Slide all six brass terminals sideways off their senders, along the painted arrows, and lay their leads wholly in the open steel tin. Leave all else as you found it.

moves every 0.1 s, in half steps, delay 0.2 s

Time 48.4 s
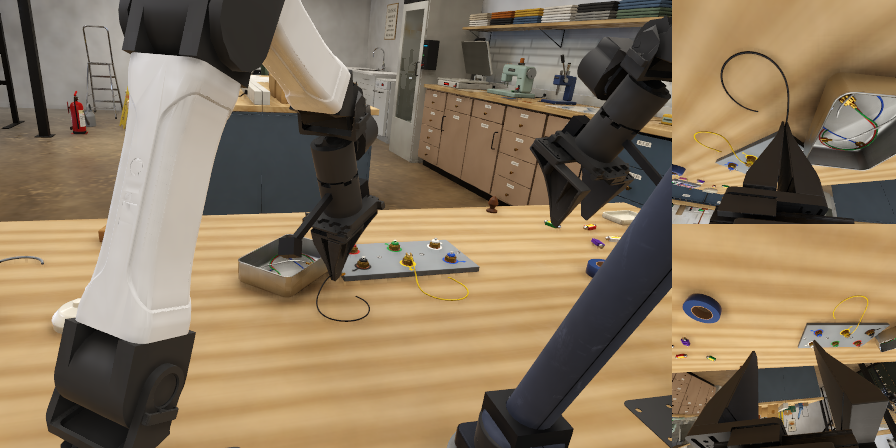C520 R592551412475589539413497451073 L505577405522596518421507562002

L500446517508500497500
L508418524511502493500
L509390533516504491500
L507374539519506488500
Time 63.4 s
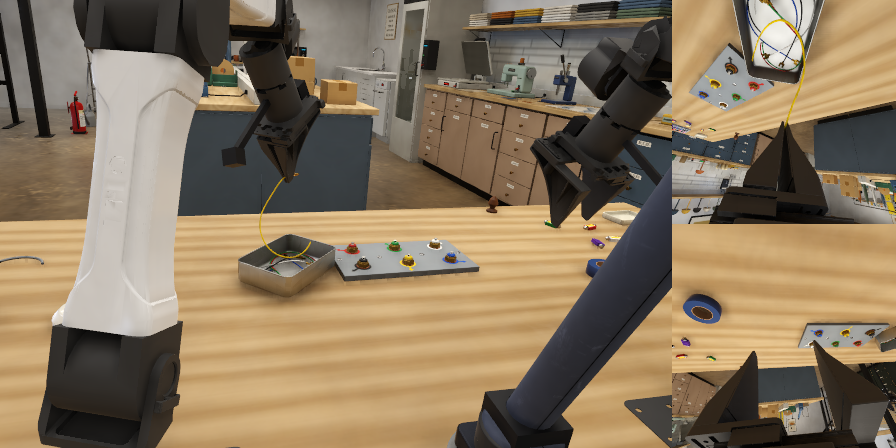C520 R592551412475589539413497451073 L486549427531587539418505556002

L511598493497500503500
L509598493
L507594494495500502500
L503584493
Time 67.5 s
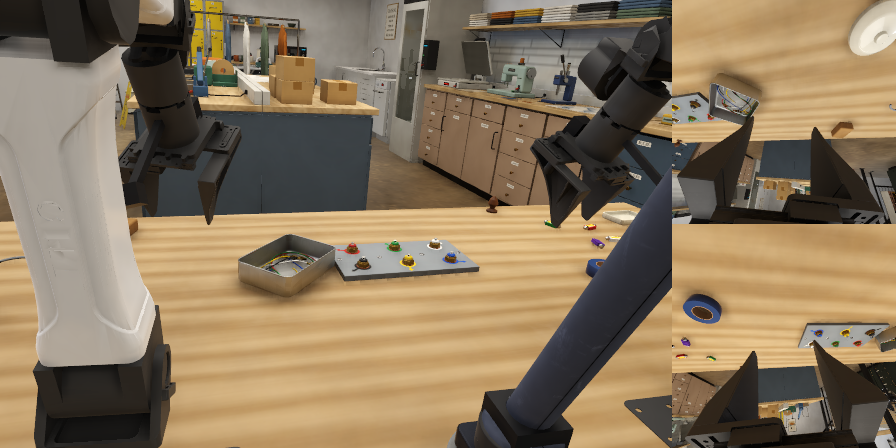C520 R592551412475589539413497451073 L455552392509591541402502519075

hold
hold
hold
hold
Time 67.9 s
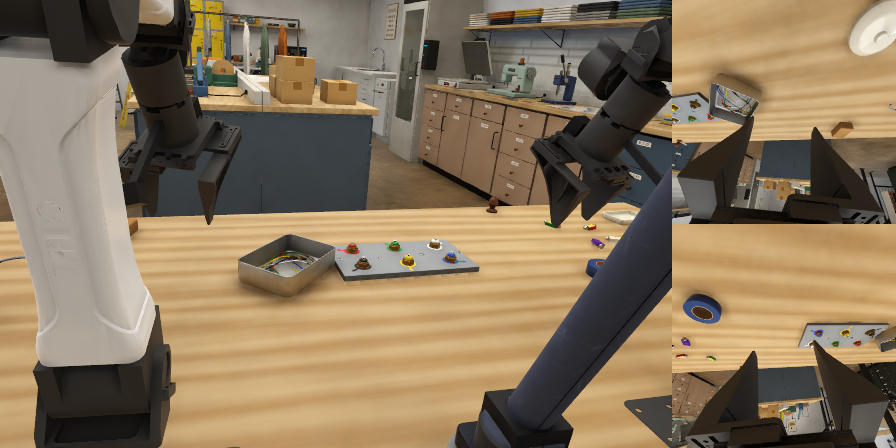C520 R592551412475589539413497451073 L455552392509591541402502519075

done
